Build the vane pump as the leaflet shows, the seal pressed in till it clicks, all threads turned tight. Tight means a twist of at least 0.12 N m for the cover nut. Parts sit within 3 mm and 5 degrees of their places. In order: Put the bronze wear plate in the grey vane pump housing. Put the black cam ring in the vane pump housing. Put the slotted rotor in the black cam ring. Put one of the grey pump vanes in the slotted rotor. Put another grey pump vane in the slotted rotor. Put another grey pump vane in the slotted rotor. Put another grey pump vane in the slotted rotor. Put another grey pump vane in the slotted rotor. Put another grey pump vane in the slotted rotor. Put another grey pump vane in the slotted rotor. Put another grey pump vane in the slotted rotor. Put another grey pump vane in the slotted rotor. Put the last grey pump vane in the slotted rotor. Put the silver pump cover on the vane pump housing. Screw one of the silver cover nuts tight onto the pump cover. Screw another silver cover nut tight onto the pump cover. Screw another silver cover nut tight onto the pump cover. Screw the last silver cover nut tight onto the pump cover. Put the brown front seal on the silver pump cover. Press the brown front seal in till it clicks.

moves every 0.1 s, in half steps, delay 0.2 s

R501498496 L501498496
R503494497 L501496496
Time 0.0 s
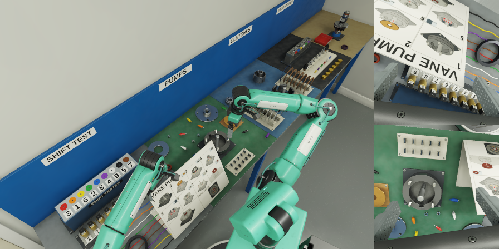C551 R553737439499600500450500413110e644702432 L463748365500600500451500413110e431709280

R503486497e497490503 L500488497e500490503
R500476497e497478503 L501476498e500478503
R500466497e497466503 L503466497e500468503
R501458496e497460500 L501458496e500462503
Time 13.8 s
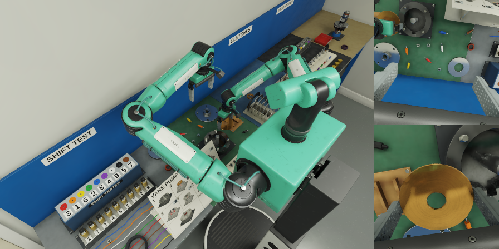C551 R551792491500600500430501429104e629691516 L511695457500600500428500431110e456657384

R449488417
R464510440
R480524464
R493522484
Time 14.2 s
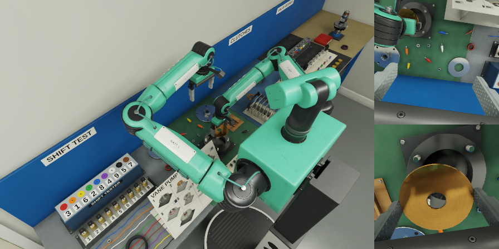C551 R540788474500600500430500429104e614692515 L511695456500600500428500431110e456657384

R500510496
hold
R501498496
hold
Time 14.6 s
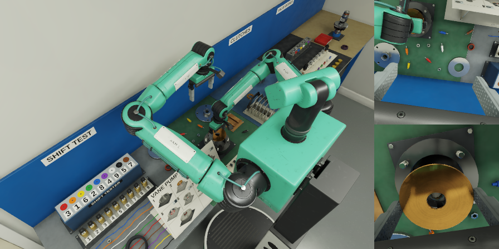C551 R538792471500600500430500429104e609695514 L511695457500600500428500431110e456657384

hold
R501506496
R502516494e490504498
R502518494
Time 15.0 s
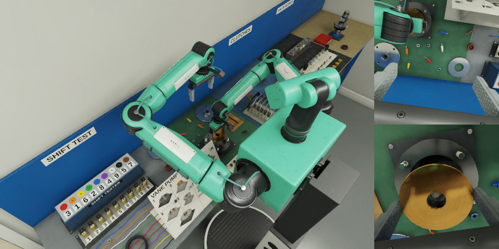C551 R538792471500600500430500429104e609695514 L511695456500600500428500431110e456657384

R501516496
R501526498
R501538498
R501546498
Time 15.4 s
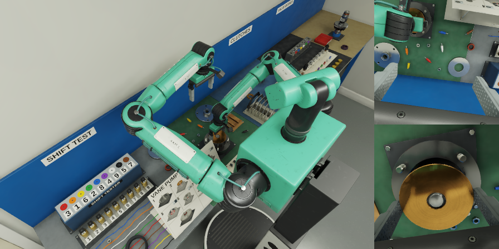C551 R538796470500600500430500429104e608697514 L511695456500600500428500431110e456657384

R501544498
R501528496
R501510498
hold
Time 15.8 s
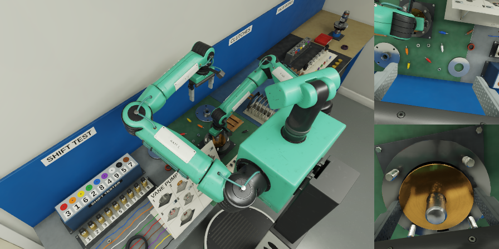C551 R538806470500600500430500429104e606703513 L511695456500600500428500431110e456657384

hold
hold
R501500496500500500510
hold
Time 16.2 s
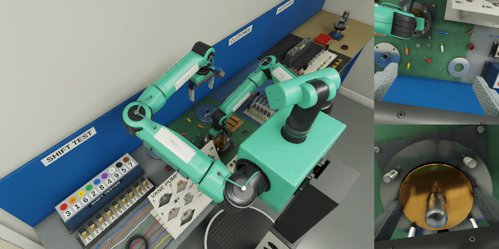C551 R538807470500600500430500429104e606704513 L511695456500600500428500431110e456657384

R501496496
R501472496
R501446498
R501436498
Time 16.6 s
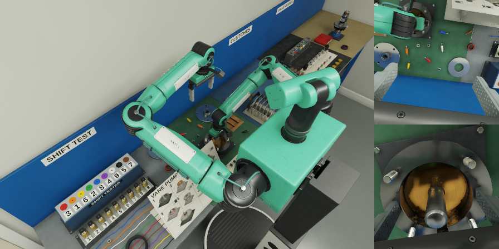C551 R539806470500600500430500429110e606704513 L511695456500600500428500431110e456657384

R499444497
R499466497
hold
R501498498
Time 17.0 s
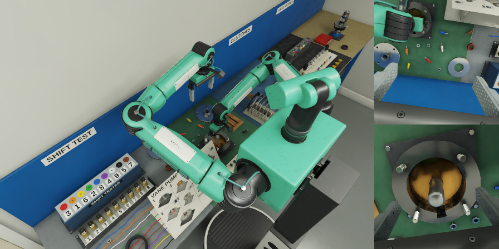C551 R538794470500600500430500429110e608697514 L511695456500600500428500431110e456657384

hold
hold
hold
R508492516500506500476 L491504479500488500460
R516486541500512500500 L479510461500474500460
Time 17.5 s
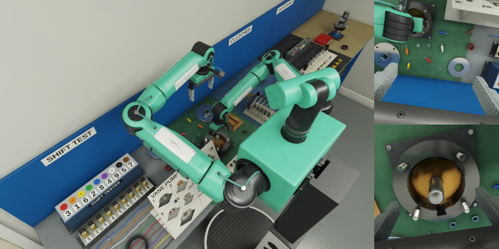C551 R538794470500600500430500429110e608697514 L511695456500600500428500431110e456657384

R524490570502518501500e549484507 L463516437500454500460
R529498589502522501500e555482507 L453522419500440500466
R533506600500524500500e561490505 L446526405500432500500e451508403
R533508600500524500500 L444528400500430500500e457506394
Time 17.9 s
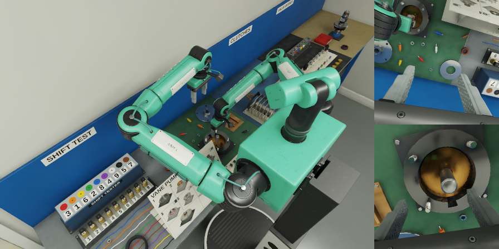C551 R541792479500600500424500434086e615694515 L507698450500600500442500419056e451657378

R532508602500526500500 L441526401500426500500
R534512602500526500500 L441528401500426500500
R534514602500526500500 L441528401500426500500
R535514600502526501500 L443528401500428500500
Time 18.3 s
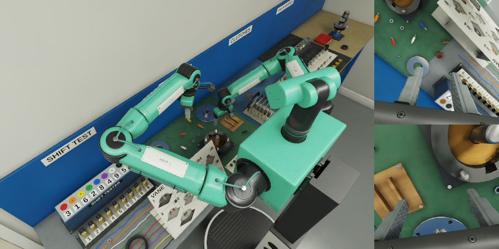C551 R548794500500600500414500449086e628693516 L496704430500600500489500401040e442658355

R535514600503524499500 L443528401498428499500e490520381
R534514602502524501500 L443528401497426501500e496522377
R534514602502526501500 L443528401499426502500e505528377
R535516600500526500500 L443528401499428502500e513534378
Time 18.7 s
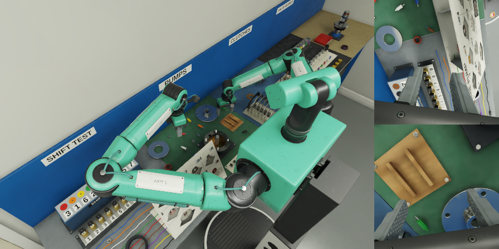C551 R555798522500600500406500466086e635694515 L483710410500600501540500409040e437663330

R532516602500524500500 L443526401500428500500e522536375
R532516602502524501500 L443528401500426500500e532538379
R532516597502524501500 L443528401500426500500
R531516590502522501500 L443528401499428502500
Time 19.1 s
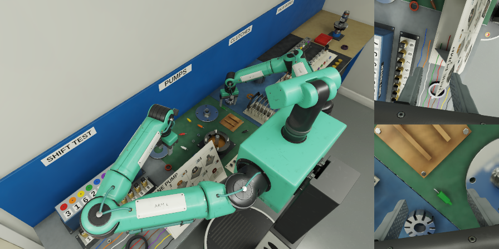C551 R563801544500600500401500484086e637697515 L471716389500600500581500442040e440669302

R525514571502518501500 L443528401497428501500
R517512548503512499500 L443528401500428500500
R509508525501506498500 L442530403500428500500
R503504510 L444534404499428502500
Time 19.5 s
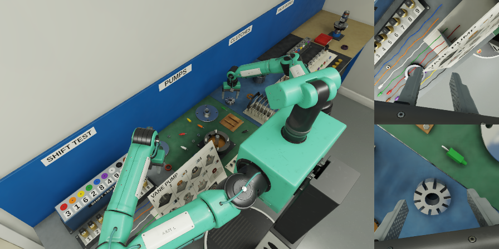C551 R569805562499600500400499499086e634701515 L459723369500600500600500492040e450679277

L447542407499430502500
L451552413499434502500
R503498499 L454566421499442502500e555522453
L460578428500448500500e547518465
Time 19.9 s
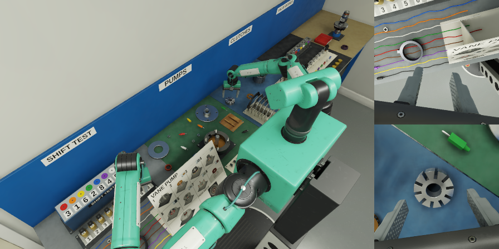C551 R570806566500600500400500502086e632703514 L447730349500600501590500543040e465687259

L465588438500454500500e536512474
L470594447499460502500e524502484
L475600455499468502500e515502489
L481604462500472500500
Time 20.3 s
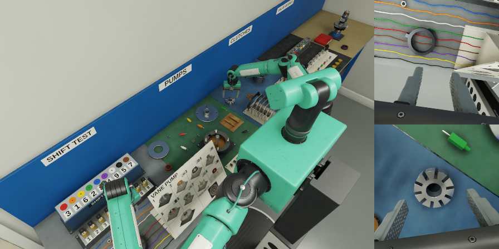C551 R570806566500600500400500502086e632703514 L438747334501600500567499574040e476690249

L484606470500478500500
L489610474499482502500
L490612481501486503500
L493612484502490501500
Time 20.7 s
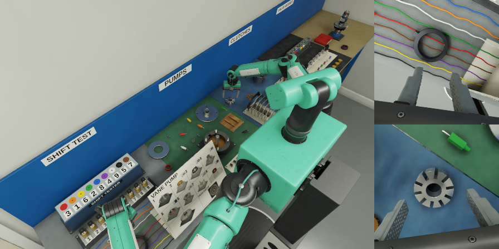C551 R570806566500600501400500502086e632703514 L433769326501600500550500587040e478690248

L497610490500494500500
L500606494500496500500
L501586498
L503560499501498503500
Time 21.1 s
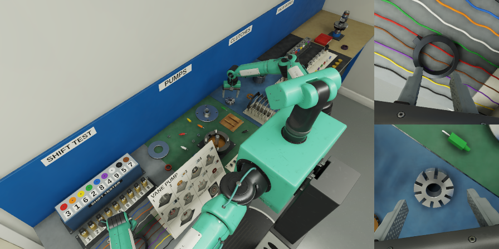C551 R570806566500600501400500502086e632703514 L431793323501600500542500591040e469688255

L503532499
L503512497
hold
hold
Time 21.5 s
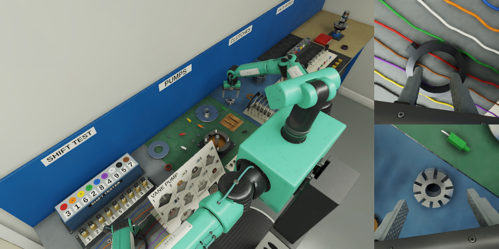C551 R570806566500600500400500502086e632703514 L431807322500600500541500591040e462688262

hold
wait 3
R504498500 L503496499
hold
L503496499
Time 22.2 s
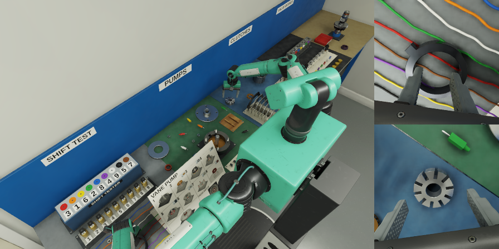C551 R570806566500600500400500502086e632703514 L431807322500600500541500591040e462688262

hold
hold
L513514499
L522530498501500498500
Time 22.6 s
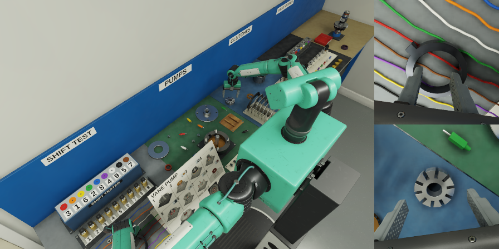C551 R570806566500600500400500502086e632703514 L431807322500600500541500591040e462688262

L520538497
L510536497
L504532500
L503528499e487514523
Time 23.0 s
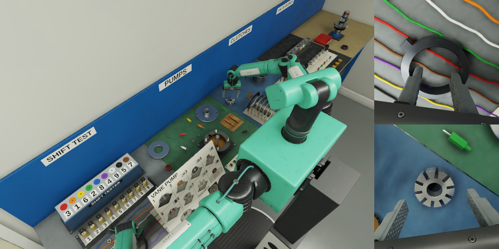C551 R570806566500600500400500502086e632703514 L434812322500600500541500591040e460689265

L503518499e492512514
L503508499e495506507
R503498499 L503500499e499504504
hold
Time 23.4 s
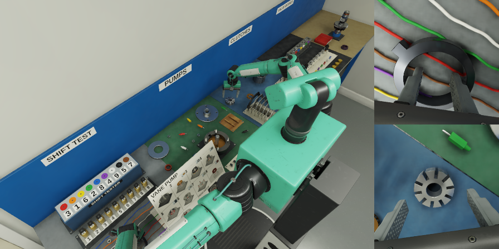C551 R570806566500600500400500502086e632703514 L434818322501600500541500591040e457691268

hold
hold
L503498499500500500528
L503496499
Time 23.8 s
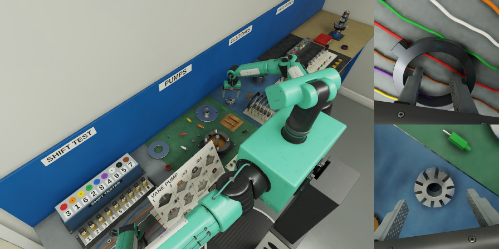C551 R570806566500600500400500502086e632703514 L434818322500600500541500591040e457691268

hold
L500490500
L500470500
L500446500
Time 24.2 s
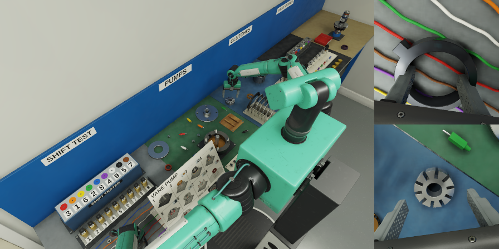C551 R570806566500600500400500502086e632703514 L435818322500600500541500591061e457691268

L502420501
L503402499
L502390501
L503384503499500502500
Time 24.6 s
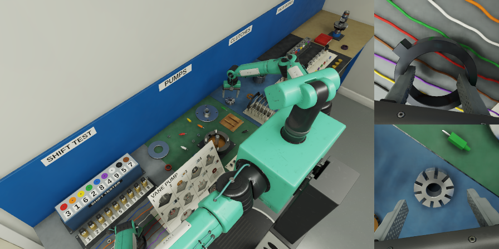C551 R570806566500600500400500502086e632703514 L434807322501600500541500591061e461688263

L505380509499502502500
L509380510
L513382516500504500500
L517382522500506500500
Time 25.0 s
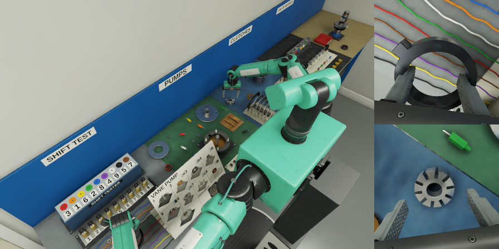C551 R570806566500600500400500502086e632703514 L435783323500600500542500591061e472684252

L522386531500508500500e516506487
L528390537500510500500
L533394546500512500500
L540402555500514500500
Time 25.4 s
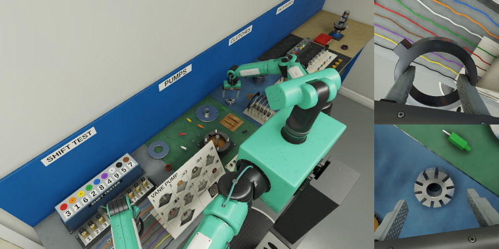C551 R570806566500600500400500502086e632703514 L439760328500600500546500589061e479682247

L548412567500516500500
L554422576500518500500
L558434582500520500500
L562446586500522500500
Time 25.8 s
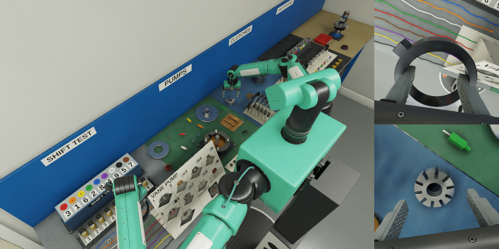C551 R570806566500600501400500502086e632703514 L447741340500600500555500583061e475684250

L567460590502524501500
L570470593502524501500e415500597
Re494502500 L571480596500524500500e416494613
L571486596500524500500
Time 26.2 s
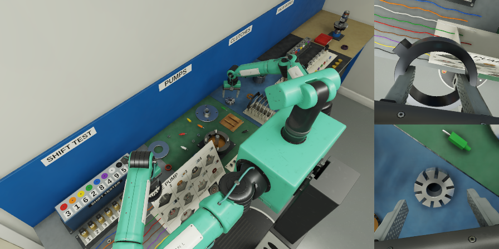C551 R570806566500600500400500502086e632703514 L460731358500600500568500574061e461685263

L569492595500524500500
L572494594503526499500
L572494594503526499500e450492646
L572494594502524501500e459492654
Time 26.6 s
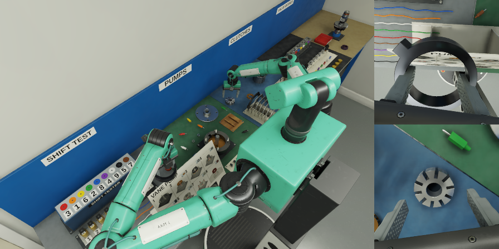C551 R570806566500600500400500502086e632703514 L474730378500600499580501561061e444684288

L570494593500524500500e472488655
L570494593500524500500
L569494595502524501500
L571494596503524499500
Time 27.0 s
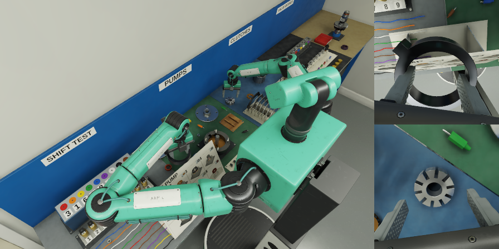C551 R570807566500600500400500502086e632703514 L488730397500600499589500545061e436682319

L570494593501524498500
L571494591500526500500
L568498592502526501500
L568504592503524499500e545498619
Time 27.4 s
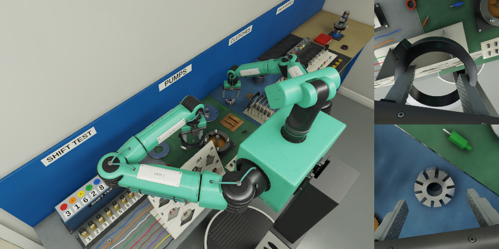C551 R570806566500600500400500502086e632703514 L502729418500600499596500529061e437682349

L567512592503524499500
L565522589502524501500
L562534586502522501500
L560546582503520499500
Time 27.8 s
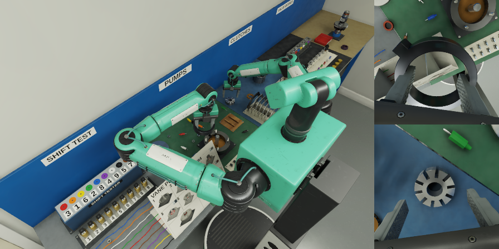C551 R570807567500600500400500502086e632703514 L517731438500600500599500511061e446681375

L554560574503520499500
L550572568502518501500
L543582558502516501500
L535590551502514501500
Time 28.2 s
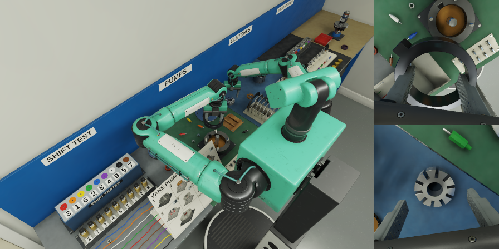C551 R570807567500600500400500502086e632703514 L529743455500600500600500496061e457687393

L527600541501512498500
L520596530501508498500
L511562515502504501500
L501520503
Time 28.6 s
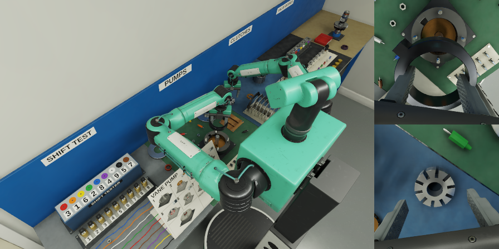C551 R570807567500600500400500502086e632703514 L537763465500600499599499486061e468698403

L496498499
hold
L499500497
R501498498500502500500 L503536503500502500500
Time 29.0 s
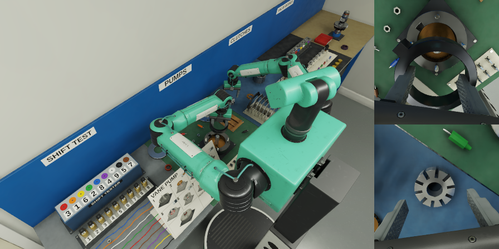C551 R570806566500600500400500502086e632703514 L538769467500600500599500485061e470702405

L509580510500504500500
L511606511
L508604507503502499500
L506586502
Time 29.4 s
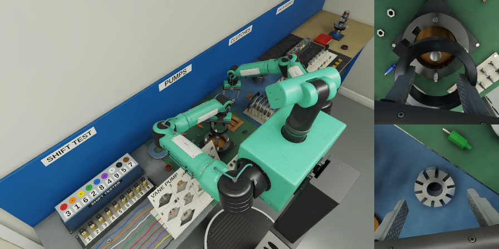C551 R570807567500600500400500503086e632703514 L539780469500600499599500483061e473707405

L501562498
L499532497
L500510496
hold
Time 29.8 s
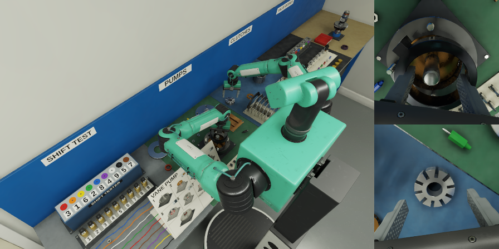C551 R570807567500600500400500503086e632703514 L539798470500600500598500483061e477717405

hold
R500496496
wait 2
L497500497
L494508493499498502500
L492514493
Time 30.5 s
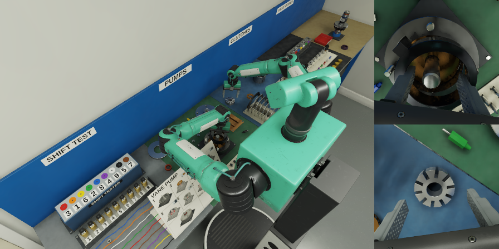C551 R570807567500600500400500503086e632703514 L539798470500600500598500483061e478718405

L494514493500498500500
L496514494502498501500
L498514495
L500514496
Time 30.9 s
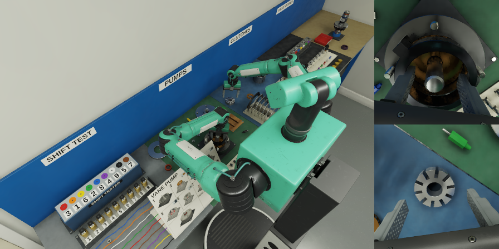C551 R570807567500600500400500503086e632703514 L538802469500600499599500484061e478720405

L501512496
L501512498
L499514497
L499516497
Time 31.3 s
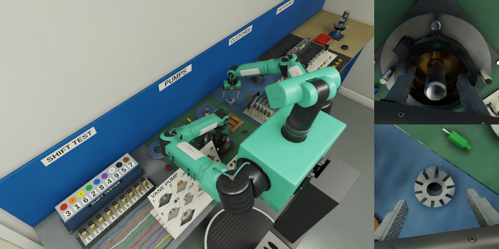C551 R570807567500600500400500503086e632703514 L538806469499600500599501484061e478722404

L501520498
L500510500
L499502497
L501498498
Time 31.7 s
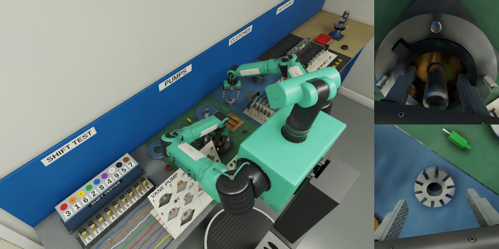C551 R570807567500600500400500503086e632703514 L538810469500600500599500484061e480724404

L501496498
hold
hold
L501494498500500500490
L501494498500500500490
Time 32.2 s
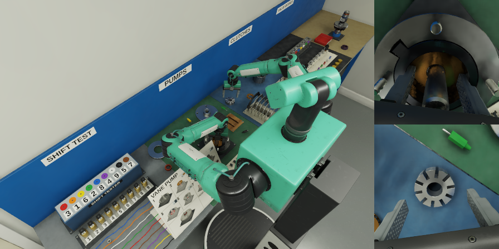C551 R570807567500600500400500503086e632703514 L538811469499600500599501484061e480725404

L499496497500500500494
hold
hold
hold
